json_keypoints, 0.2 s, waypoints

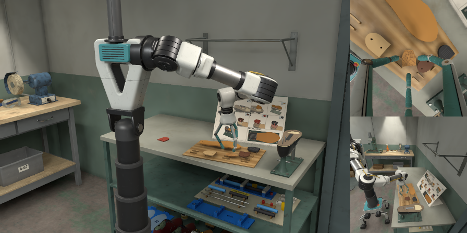R 510 -291 864, 16 -5 -99, 23 -97 9, 62, tips 0 -38 199, 32 18 199, -32 19 199. Base. Camera -1046 -797 1501, 85 45 -27, 46 -89 -3
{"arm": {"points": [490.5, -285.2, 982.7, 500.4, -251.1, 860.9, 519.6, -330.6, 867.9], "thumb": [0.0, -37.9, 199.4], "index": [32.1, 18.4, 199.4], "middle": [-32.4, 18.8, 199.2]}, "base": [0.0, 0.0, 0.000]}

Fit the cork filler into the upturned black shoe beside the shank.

{"arm": {"points": [519.2, -289.2, 972.5, 505.0, -251.3, 852.2, 525.1, -331.6, 852.9], "thumb": [0.0, -36.9, 199.4], "index": [33.1, 18.4, 199.4], "middle": [-32.4, 18.8, 200.2]}, "base": [-0.1, 0.0, 0.000]}
